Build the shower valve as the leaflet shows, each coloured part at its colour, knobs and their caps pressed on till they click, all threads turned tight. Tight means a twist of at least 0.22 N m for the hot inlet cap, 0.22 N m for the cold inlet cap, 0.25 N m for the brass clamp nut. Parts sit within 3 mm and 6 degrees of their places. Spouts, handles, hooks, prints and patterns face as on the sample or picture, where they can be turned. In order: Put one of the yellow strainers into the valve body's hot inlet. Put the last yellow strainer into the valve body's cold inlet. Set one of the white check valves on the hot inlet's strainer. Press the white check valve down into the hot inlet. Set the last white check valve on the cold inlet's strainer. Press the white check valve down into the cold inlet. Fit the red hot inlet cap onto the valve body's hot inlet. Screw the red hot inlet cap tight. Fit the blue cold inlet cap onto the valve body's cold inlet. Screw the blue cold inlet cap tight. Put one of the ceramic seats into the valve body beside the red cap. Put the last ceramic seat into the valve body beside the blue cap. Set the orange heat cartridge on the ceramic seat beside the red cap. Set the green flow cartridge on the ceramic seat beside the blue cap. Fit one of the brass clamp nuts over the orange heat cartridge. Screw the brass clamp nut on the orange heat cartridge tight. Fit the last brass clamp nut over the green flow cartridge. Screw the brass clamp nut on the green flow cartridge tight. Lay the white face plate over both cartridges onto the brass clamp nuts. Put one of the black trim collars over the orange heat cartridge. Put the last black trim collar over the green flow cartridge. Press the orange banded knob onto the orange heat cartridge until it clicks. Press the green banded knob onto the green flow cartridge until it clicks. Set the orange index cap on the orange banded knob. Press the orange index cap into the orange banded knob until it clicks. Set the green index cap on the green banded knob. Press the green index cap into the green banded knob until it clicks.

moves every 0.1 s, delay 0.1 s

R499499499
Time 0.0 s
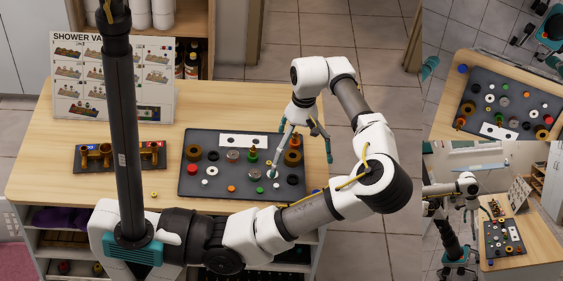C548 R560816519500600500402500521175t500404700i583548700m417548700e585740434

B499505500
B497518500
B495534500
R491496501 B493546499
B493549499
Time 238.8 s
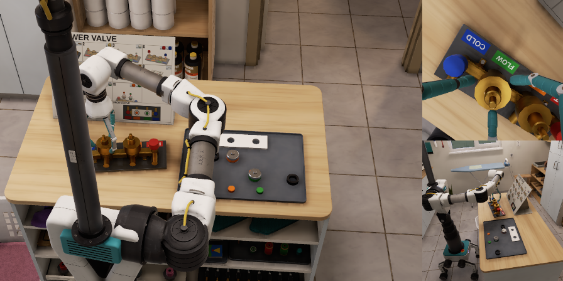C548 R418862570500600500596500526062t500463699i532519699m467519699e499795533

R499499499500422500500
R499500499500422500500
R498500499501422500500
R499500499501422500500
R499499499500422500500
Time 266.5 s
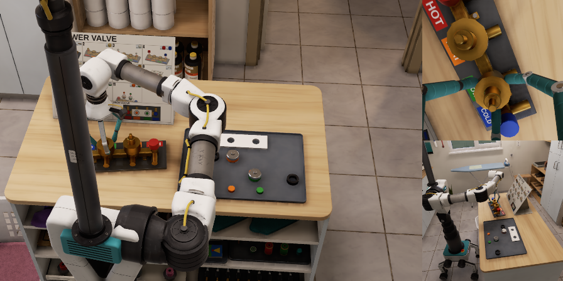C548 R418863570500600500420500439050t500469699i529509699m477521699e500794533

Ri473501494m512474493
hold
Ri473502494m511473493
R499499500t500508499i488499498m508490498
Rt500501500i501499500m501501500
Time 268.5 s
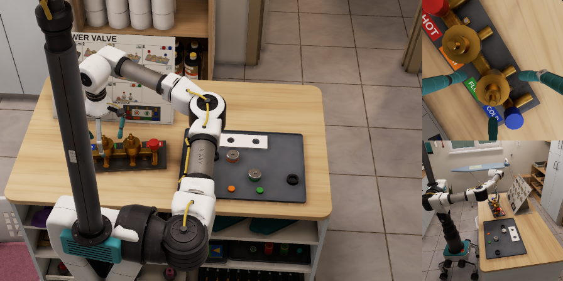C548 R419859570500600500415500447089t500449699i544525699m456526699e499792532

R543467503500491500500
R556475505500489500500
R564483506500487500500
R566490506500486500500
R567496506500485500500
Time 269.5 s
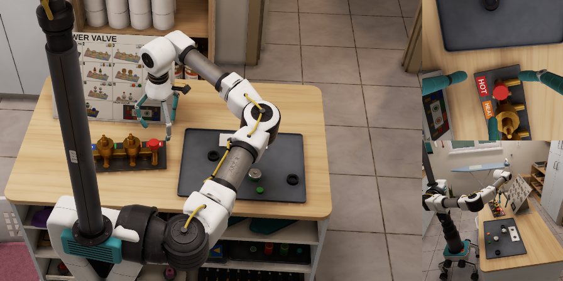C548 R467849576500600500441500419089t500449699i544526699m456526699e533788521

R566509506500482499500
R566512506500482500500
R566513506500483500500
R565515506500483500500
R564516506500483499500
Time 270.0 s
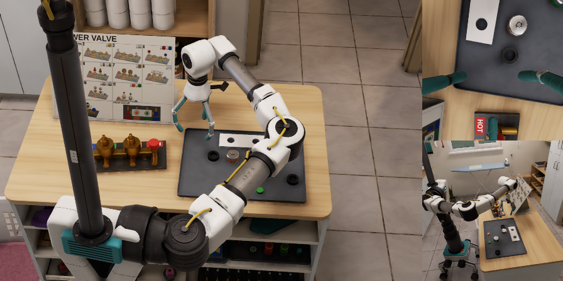C548 R495854580499600500463500407089t500449699i544526699m456526699e548792511

R564519506500484499500
R563522506500485499500
R559526505500487499500e516510483
R552529504501487499500
R540530503501489499500
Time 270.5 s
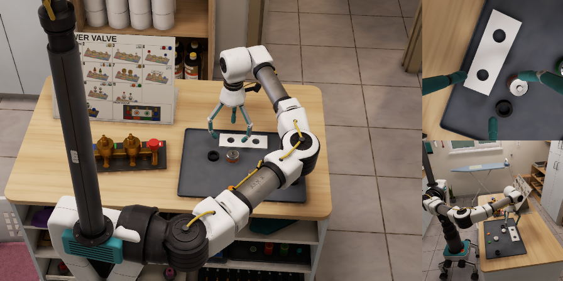C548 R521863584500600499484499401089t500449699i544526699m456526699e557797503

R524527502501492500500
R510520501500495500500
hold
R499503499
hold
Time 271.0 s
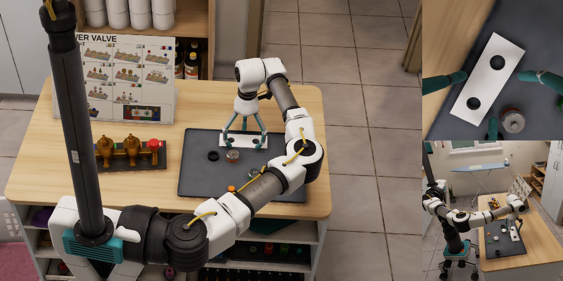C548 R530873585500600500494500400089t500449699i544526699m456526699e560801501

hold
R498505499
R498511500
R498514500
R499512500
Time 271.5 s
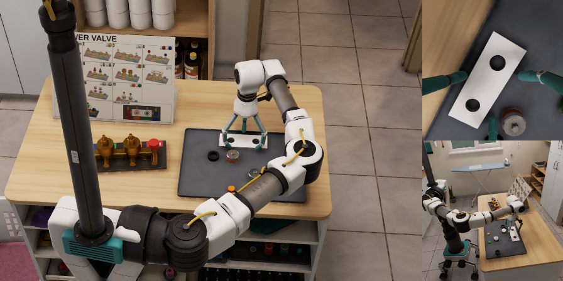C548 R530875585500600500494500400089t500449699i544526699m456526699e560801501

hold
hold
hold
Rt500505500i495497500m504497500
hold
Rt500505500
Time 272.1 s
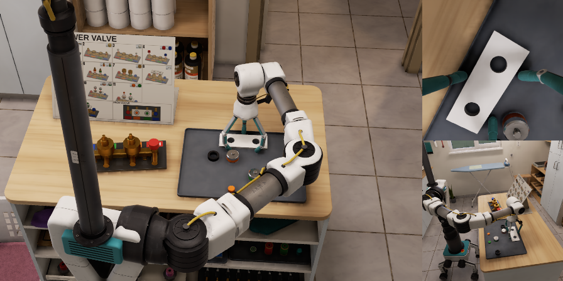C548 R530877585500600500494500400088t500450699i544525699m456526699e560803501

Rt500499500m504497500
Ri495498500m504497500
Rm504497500
Rm504498500
Ri495498500m504498500
Rm504498500
Rm504498500
Ri496497500m504498500
hold
Rm504498500
Ri496498500m504498500
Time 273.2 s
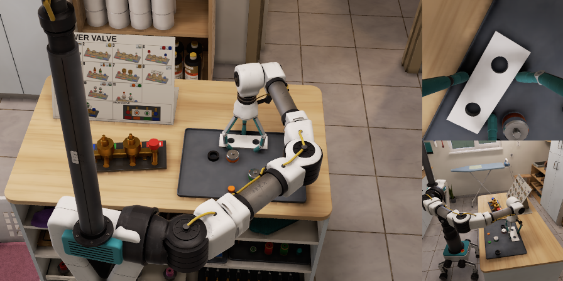C548 R530877585500600500494500400080t500452699i540523699m461523699e560803501

hold
Rm504498500
hold
Rm504498500
hold
Ri500500501m504498500
hold
Rm504498500
Rm504497500
hold
Rm504497500
Rm504497500
hold
Rm504497500
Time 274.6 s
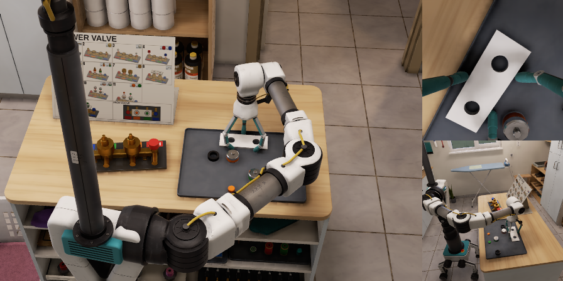C548 R529877585500600500494500400077t500451699i540523699m466520699e560803501

Rm504497500
hold
Rm504497500
hold
Rt500503500i497498500
Rt500508500i491495499m508495499
R500500499i490494499m510494498
R499496499t500508499i491494499m511494498
R496489498t500508499m510493498
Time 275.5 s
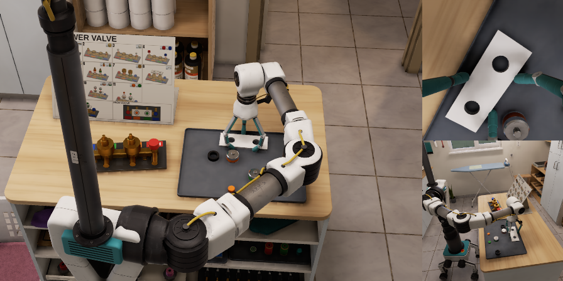C548 R529877585500600500494500400071t500453699i536522699m469519699e560803501

R490481498500499500500i497496500m505492499
R478473496500498500500m503491499
R464467494
R451465493500498499500i499496499m502491498
R442464491500498500500
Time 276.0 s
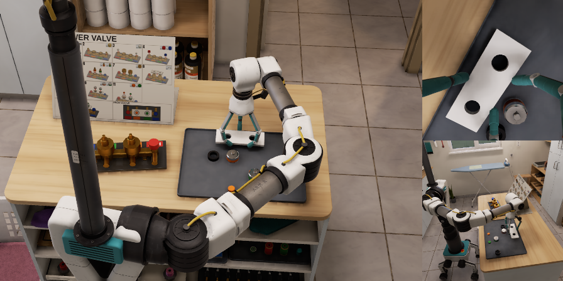C548 R524870584500600500495500400067t500453699i533520699m472519699e559800502

R437467490500497500500
R434469490i501496500m502491499
R433471489500497500500
R432473489
R432475489500497500500e473486522
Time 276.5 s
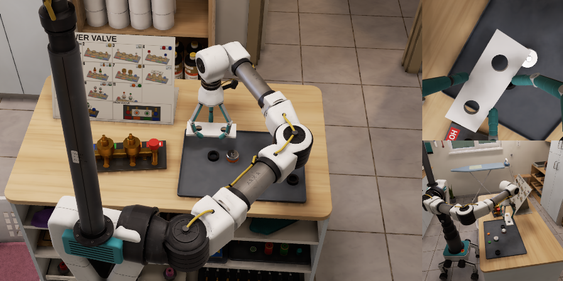C548 R499857580500600500499500400067t500452699i533520699m471518699e552794508

R432477489e470487523
R431478490500497500500e467486523
R430479489i501495500m503492499
R430481489500497501500
R430482489
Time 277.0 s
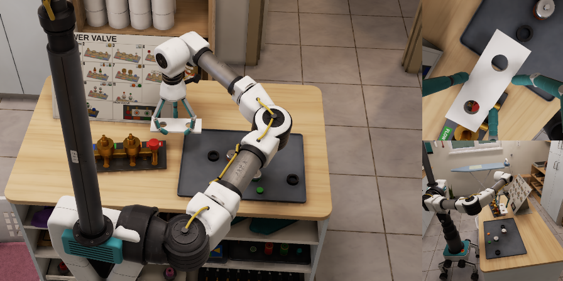C548 R472848575500600500502500400067t500452699i533520699m472518699e538788518

R430486489500497501500
R429489489
R431494489500498500500
R435501489500498500500
R448509491
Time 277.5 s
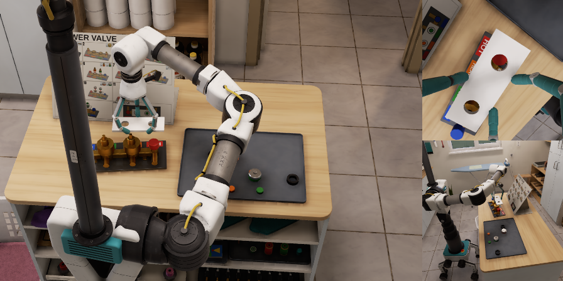C548 R443842570500600500506500400067t500452699i534519699m472518699e519784527

R466516494
R483516497500499500500
R494511499
hold
hold
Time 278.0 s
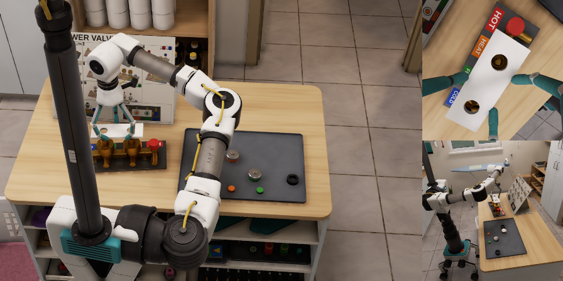C548 R429847567500600500507500400067t500452699i534519699m472518699e509786530

hold
hold
R498500498500499500500
R497501498500498500500
R497502498
R498504498
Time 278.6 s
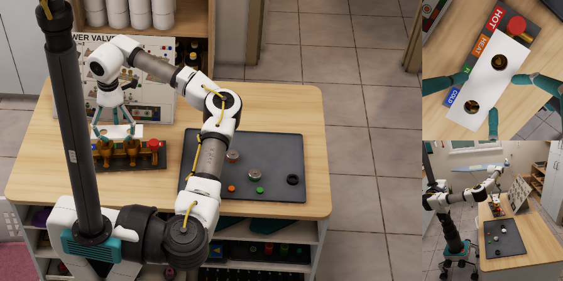C548 R429848567500600500509500400067t500452699i534519699m472518699e509787530

R498511498501499500500
R499518499
R499523499
R499523500
R499519499
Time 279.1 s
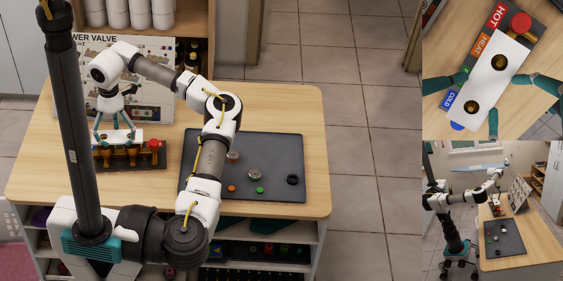C548 R429855567500600500510500401067t500452699i534519699m472518699e510789530

R499514499
hold
R499503499
hold
hold
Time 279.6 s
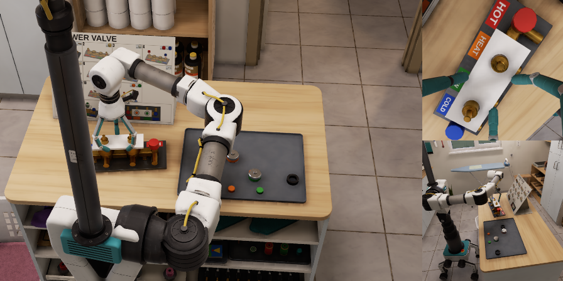C548 R429860567500600500510500401067t500452699i534519699m472518699e510793530

hold
Rt500507500i501497500m502494500
Rt500502500i500499500m501498500
Rt500499500i501500500m499500500
Rt500499500i501501500m499501500
Rt500499500i502501500m498501500
Rt500498500i503501500m497501500
Rt500495500i507504500m493503500
Rt500495500i508505500m488506500
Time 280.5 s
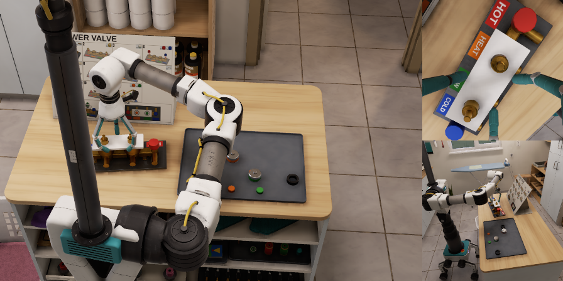C548 R429860567500600500510500401072t500449699i536520699m470519699e510793530

Rt500498500m489505500
Rt500502500
Rt500504500m497501500
R500493499t500504500
R504486499500501500500
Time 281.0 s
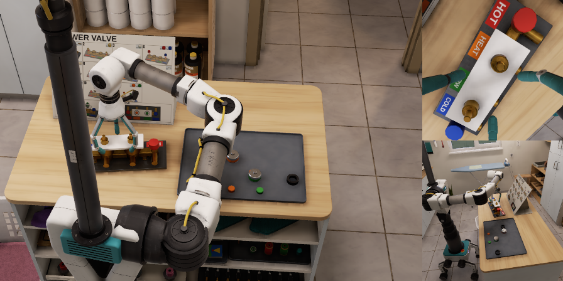C548 R429859567500600500510500401089t500447699i543525699m457525699e510793530

R518479500500503500500
R535477501500504500500
R552481502500505499500
R564487502500505499500
R569495501499506500500
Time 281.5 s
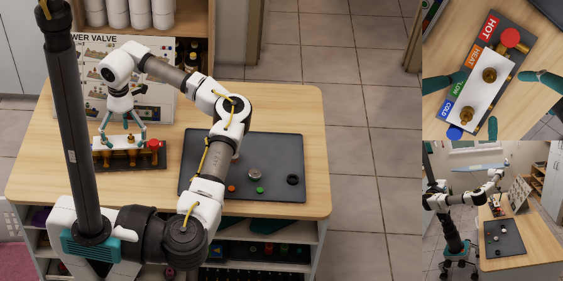C548 R438853567500600501506501400087t500449699i543525699m457525699e518789528

R570500501499506500500
R570505501499507500500
R570508501500507499500
R570511501500507499500
R569513502500507499500
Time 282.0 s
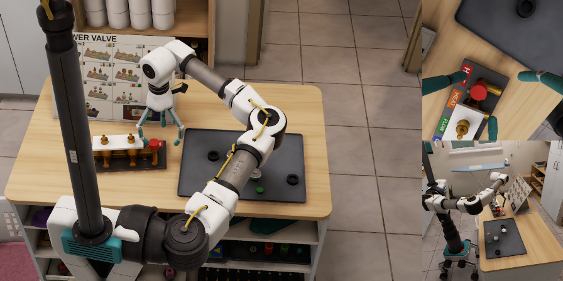C548 R467853569499600500497500400087t500449699i543525699m457525699e539791518

R568518502500506499500
R566522502500506500500
R559529501500506500500e529514472
R550532501500505500500e523513476
R533532500500504499500
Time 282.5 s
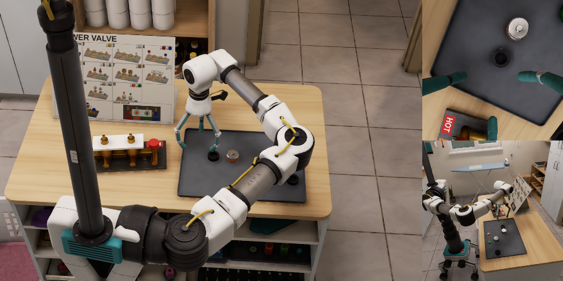C548 R496861571499600500488500401087t500449699i543525699m457525699e556796505

R518527500500503499500
R506517499
hold
hold
hold
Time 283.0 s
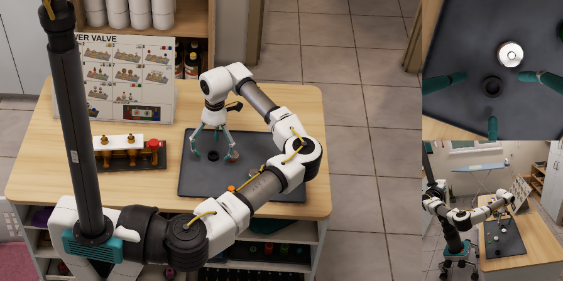C548 R505871572500600500484500401087t500449699i543525699m457525699e559800501

R498505500t500503500i498498500m502498500
R499511500t500508500i493496500m507496500
R499514499t500512500i490494500m510494500
R499512499t500512500i490494500m510494500
Rt500505500i496498500m504498500
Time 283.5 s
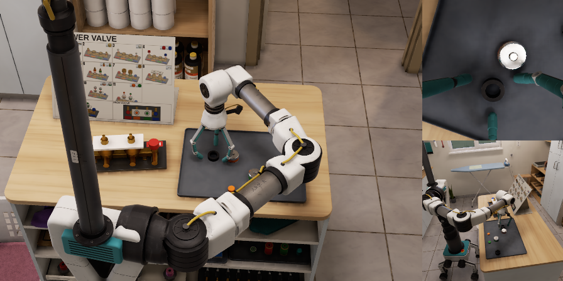C548 R505875572500600500484500401068t500460700i535520699m465520699e559801501

Rt500505499i494497499m506497499
Rt500502500i499499500m501499500
Rt500504500i497498500m504498500
Rt500502500i497498500
Rt500507499i491495499m509495499
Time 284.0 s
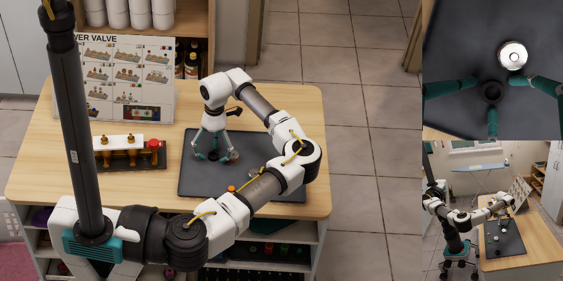C548 R505876572500600500484500401054t500467699i530517699m471517699e559802501

Rt500504500i497499500m503498500
Rt500504501i497499501m503498501
Rt500503501i498499501m502498501
Rt500504500m503498500
Rt500505500i496497500m504498500
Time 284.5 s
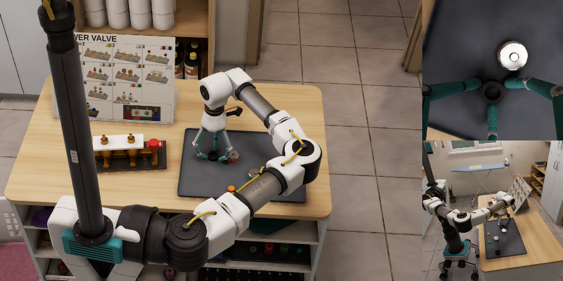C548 R505876572500600500484500401040t500474700i523514699m477513699e559802501

Rt500505500i496497500m504498500
Rt500505500i496498500m504498500
Rt500502499i499499499m502499499
Rt500505498i493496498m507496498
Rt500509497i488493496m512492496
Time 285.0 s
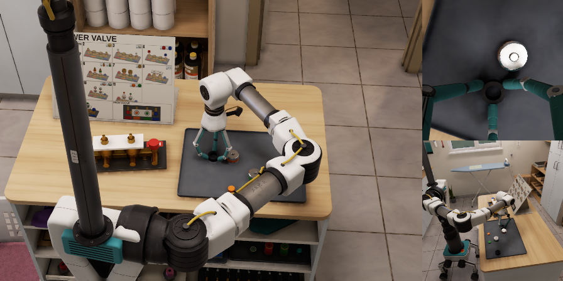C548 R505876572500600500484500401033t500478699i521512699m480512700e559802501

Rt500511497i486492495m514491495
Rm514491495
R498496499i487493496
R497492499
R492485500
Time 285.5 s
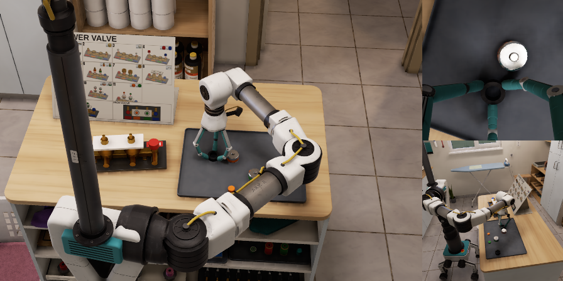C548 R505876572500600500484500401031t500479699i519511699m480511699e559802501

R483480500
R471474500
R458470500
R449466501
R443467501
